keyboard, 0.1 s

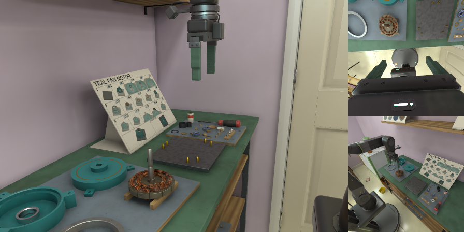R 73 81 660, 0 100 0, 40 0 92, 110. Base. Camera 403, -1 28 96, 100 3 0

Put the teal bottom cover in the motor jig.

> a1 w1 B 18 -17 0.0
